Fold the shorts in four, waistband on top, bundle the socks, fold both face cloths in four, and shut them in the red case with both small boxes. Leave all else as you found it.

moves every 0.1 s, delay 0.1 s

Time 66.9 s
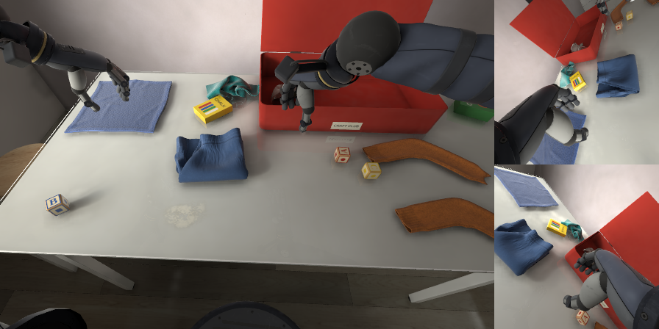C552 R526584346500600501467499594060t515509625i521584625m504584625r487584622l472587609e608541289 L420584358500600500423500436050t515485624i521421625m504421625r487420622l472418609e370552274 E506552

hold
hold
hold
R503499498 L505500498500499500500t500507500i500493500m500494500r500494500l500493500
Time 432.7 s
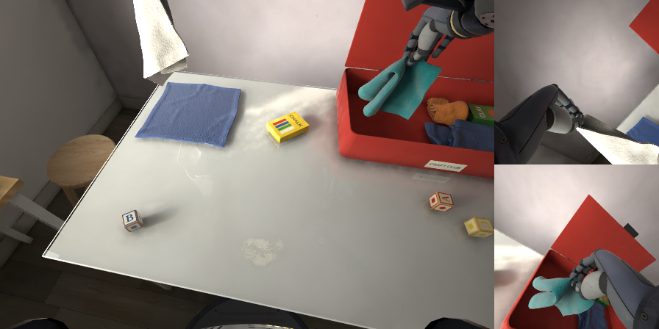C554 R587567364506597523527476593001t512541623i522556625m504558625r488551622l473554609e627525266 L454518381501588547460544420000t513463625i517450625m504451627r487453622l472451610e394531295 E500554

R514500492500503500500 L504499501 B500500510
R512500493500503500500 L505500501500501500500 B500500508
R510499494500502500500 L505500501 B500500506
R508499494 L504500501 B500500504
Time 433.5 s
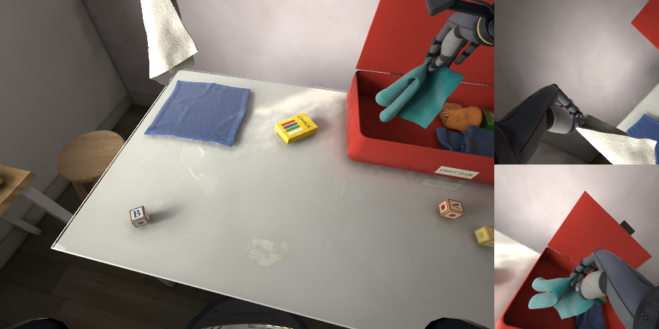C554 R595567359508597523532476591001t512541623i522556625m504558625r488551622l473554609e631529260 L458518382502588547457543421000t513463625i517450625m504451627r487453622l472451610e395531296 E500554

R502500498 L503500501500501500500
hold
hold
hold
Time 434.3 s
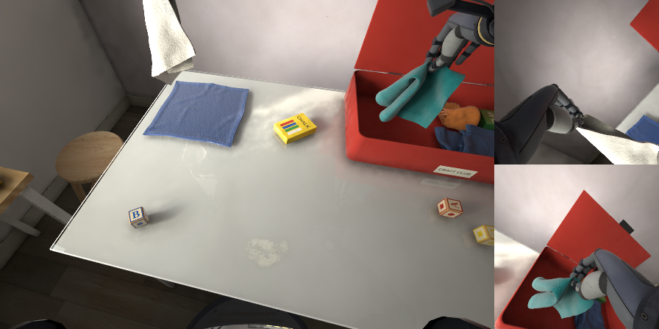C554 R594567360508597523531476592001t512541623i522556625m504558625r488551622l473554609e631529261 L456518381501588547458543420000t513463625i517450625m504451627r487453622l472451610e395531295 E499554

E412488
E405486
E420489
E450493
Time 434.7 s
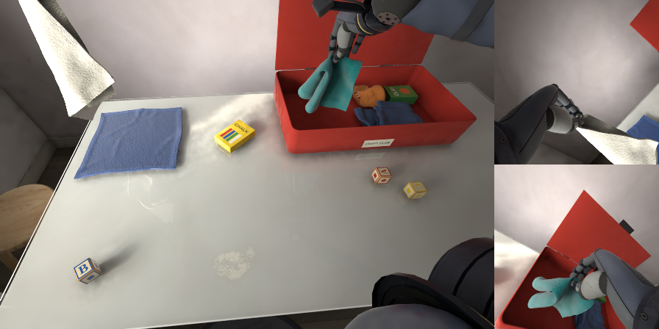C551 R543568384500597524498476597001t512541623i522556625m504558625r488551622l473554609e612531303 L407519357485588545487543411000t513463625i517450625m504451627r487453622l472451610e378532255 E479551

hold
hold
hold
hold
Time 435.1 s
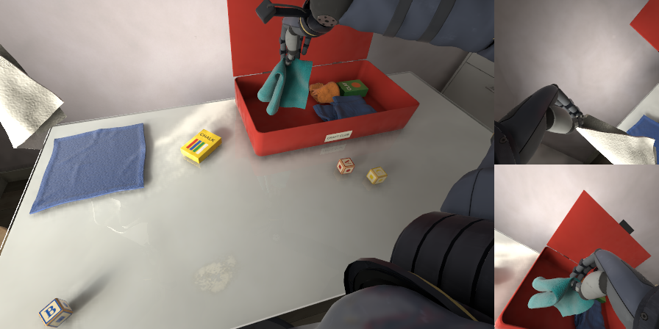C550 R524568388497597524486476596001t512541623i522556625m504558625r488551622l473554609e601531316 L391520344480588543498543410000t513463625i517450625m504451627r487453622l472451610e376532240 E472550

hold
hold
hold
hold
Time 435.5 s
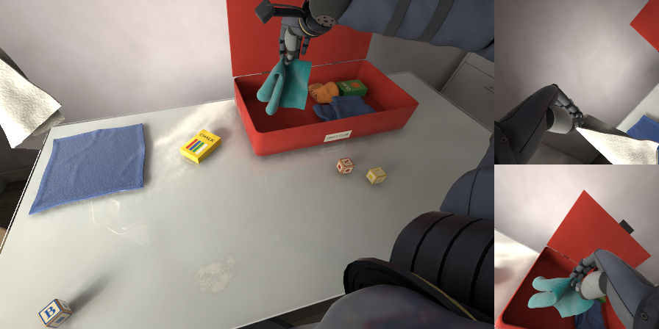C550 R523568388497597524486476596001t512541623i522556625m504558625r488551622l473554609e601531316 L391520344480588543499543410000t513463625i517450625m504451627r487453622l472451610e375532240 E472550

hold
hold
hold
hold
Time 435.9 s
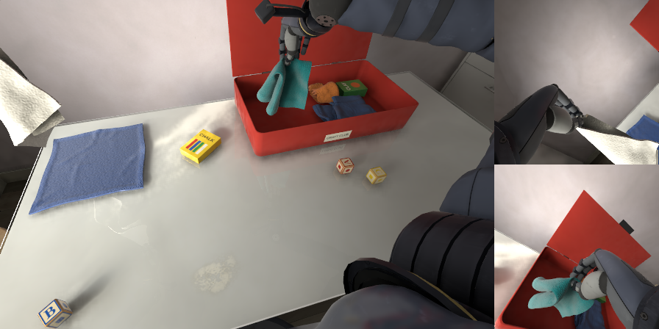C550 R523568388497597524486476596001t512541623i522556625m504558625r488551622l473554609e601531316 L391520344480588543499543410000t513463625i517450625m504451627r487453622l472451610e375532240 E472550

hold
hold
hold
hold
hold
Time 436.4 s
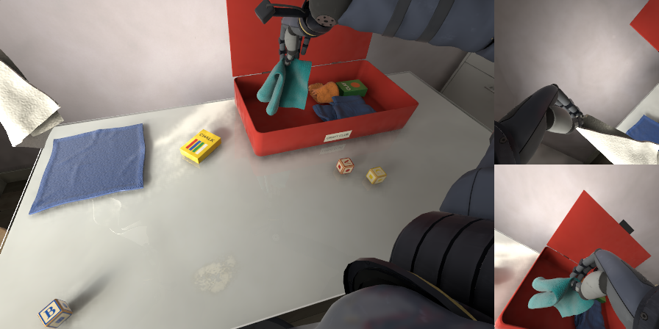C550 R523568388497597524486476596001t512541623i522556625m504558625r488551622l473554609e601531316 L391520344480588543499543410000t513463625i517450625m504451627r487453622l472451610e375532240 E472550

hold
hold
hold
hold
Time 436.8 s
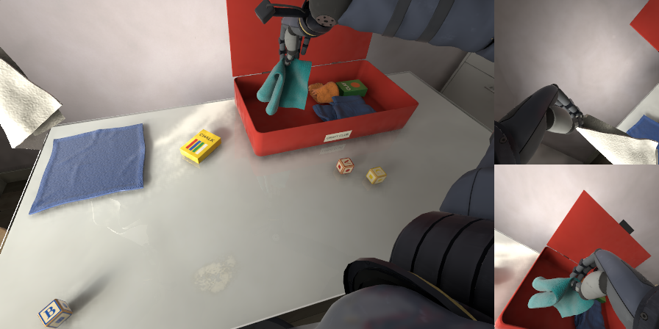C550 R523568388497597524486476596001t512541623i522556625m504558625r488551622l473554609e601531316 L391520344480588543499543410000t513463625i517450625m504451627r487453622l472451610e375532240 E472550

hold
hold
hold
R500502501
R499505501
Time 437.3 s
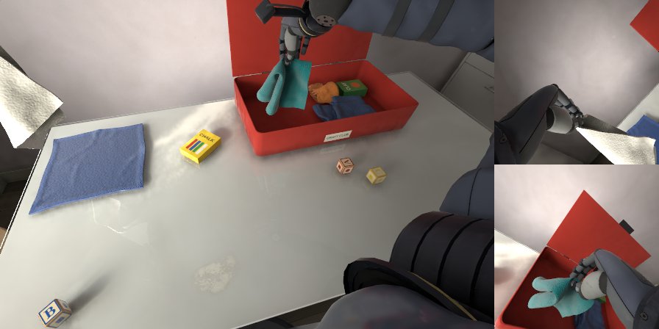C550 R523568388497597524486476596001t512541623i522556625m504558625r488551622l473554609e601531316 L391520344480588543499543410000t513463625i517450625m504451627r487453622l472451610e375532240 E472550

R499510502499501500500
R498513503499502500500
R498516505499502500500
R498518506498502500500
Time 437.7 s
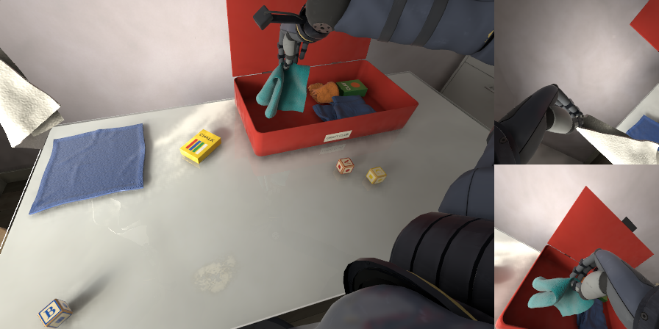C550 R523572389497597523487477596001t512541623i522556625m504558625r488551622l473554609e600532317 L391520344480588543499543410000t513463625i517450625m504451627r487453622l472451610e375532240 E472550

R497522506498502500500e494509508
R496525506498502500500l500499500e493507508
R497527506497503500500e492505508
R497526506497502500500e491504508
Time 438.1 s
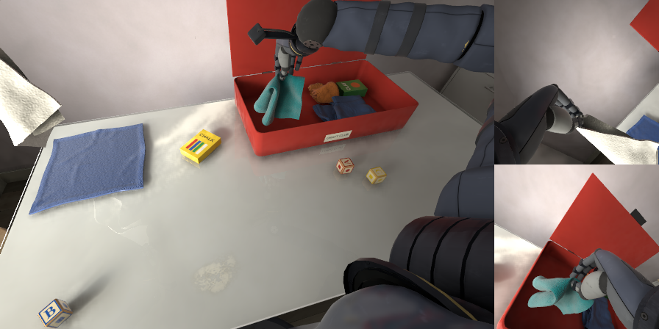C550 R522580391498598521489479597001t512541623i522556625m504558625r488551622l473554609e598534320 L391520344480588543499543410000t513463625i517450625m504451627r487453622l472451610e376532240 E472550

R496526505497502500500e489504509
R497526506496502500500
R497525508495501499500
R496524512494501499500
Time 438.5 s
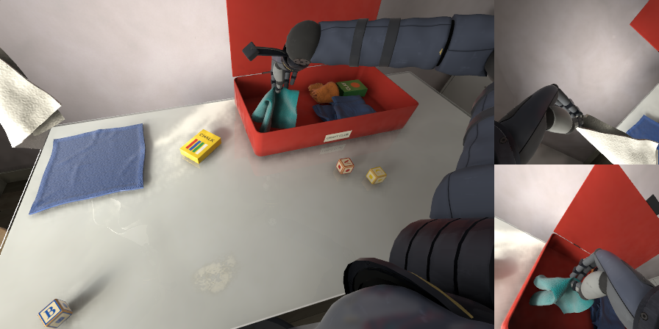C550 R520593393499599515493485599001t512541623i522556625m504558625r488551622l473553609e593535323 L391520344480588543499543410000t513463625i517450625m504451627r487453622l472451610e375532240 E472550

R496522515494501500500
R496521517494500500500
R496520519493500500500
R495520520493500500500
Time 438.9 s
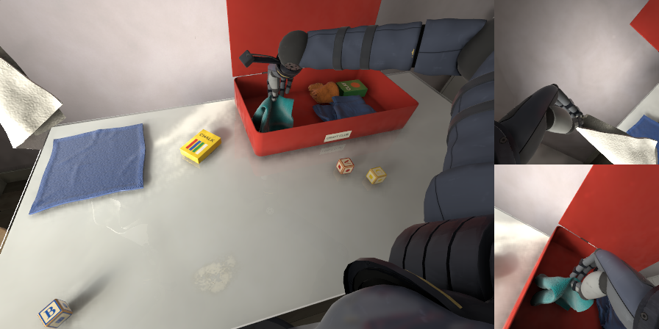C550 R519603399499600506494494600001t512541623i521556625m504558625r488551622l473553609e587537328 L391520344480588543499543410000t513463625i517450625m504451627r487453622l472451610e376532240 E472550

R495520519494499499500e476503512
R495520519494498499500
R495519519493498500500
R495520519493499500500
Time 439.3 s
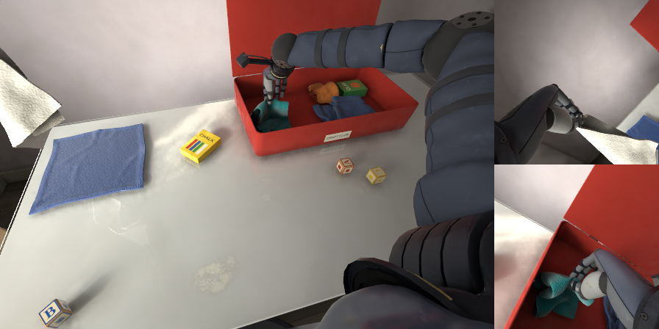C550 R517612407500600496492504600001t512541623i521556625m504558625r488551622l473553609e577539333 L391520344480588543499543410000t513463625i517450625m504451627r487453622l472451610e376532240 E472550

R494519520494499499500
R494519520494498499500
R494516518495498499500
R495514516495498499500
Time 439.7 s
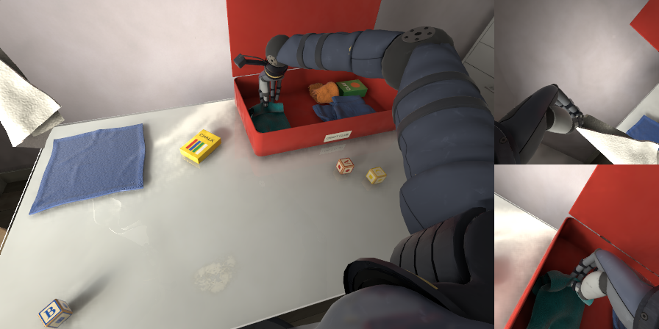C550 R514620415501599485490515598001t512540623i521556625m504557625r488551622l473553609e565546337 L391520344480588543499543410000t513463625i517450625m504451627r487453622l472451610e375532240 E472550

R496511514496499499500
R497509511497499500500
R498507508
R499505506499499500500
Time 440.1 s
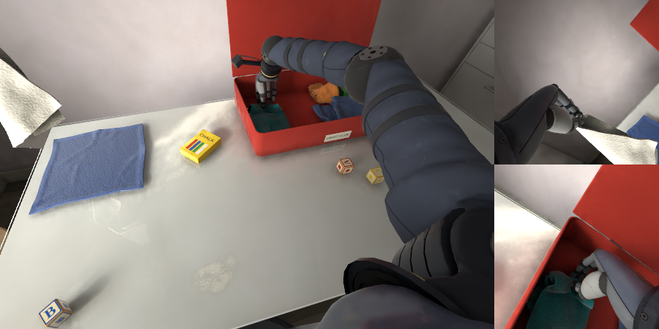C550 R513625420503598479488521597001t512540623i521556625m504557625r488551622l473553609e553554339 L391520344480588543499543410000t513463625i517450625m504451627r487453622l472451610e375532240 E472550

hold
R500501501
hold
hold
hold
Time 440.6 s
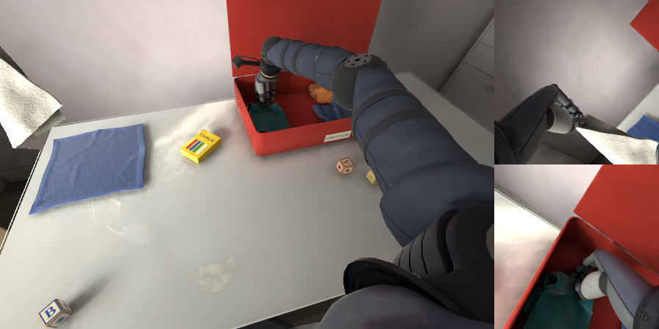C550 R512627423503597478487522597001t512540623i521556625m504557625r488551622l473553609e549556339 L391520344480588543499543410000t513463625i517450625m504451627r487453622l472451610e375532240 E472550

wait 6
R499501502502499500500
R498502504504499500500t504511496i499493497m501497499r500501500l500502500
R498503505505499501500t503499499i499502499m500503500r500509500l500506500
R498503506506499501500t503489501i500510500m500509500r500515500l500511500
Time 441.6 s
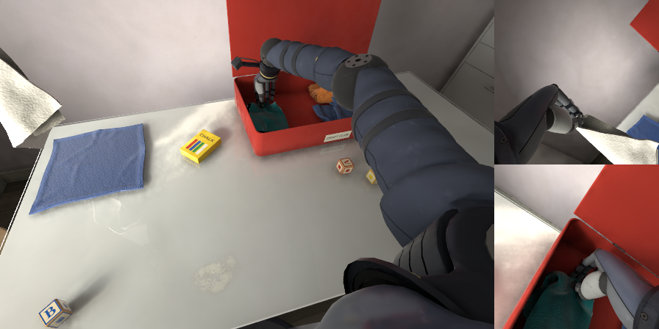C550 R511627424503598482486519597001t513540623i521556625m504557625r488552622l473554609e549556339 L391520344480588543499543410000t513463625i517450625m504451627r487453622l472451610e375532240 E472550

Rt502486501i500511500m500509500r500510500l500510500
Rt501486501i500509500r500509500l500507500
Rt501490501i500504501l500507500
Ri500501500r500503500
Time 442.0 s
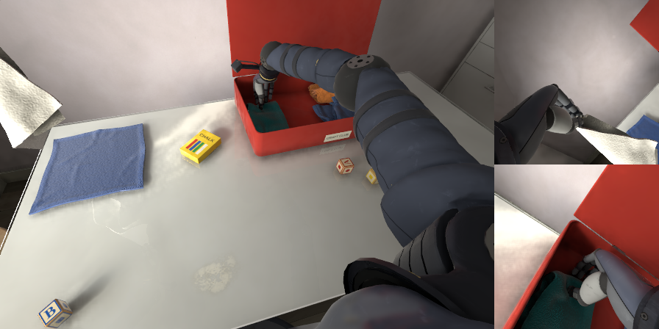C550 R511628425502599486485514598026t515526624i521568625m504567625r488566622l473565609e550557339 L391520344480588543499543410000t513463625i517450625m504451627r487453622l472451610e375532240 E472550

Rt500500501i500499500
Rt499503500
Rt499502499i500501500m500501500r500501500l500502500
R500499501501500500500i500501500
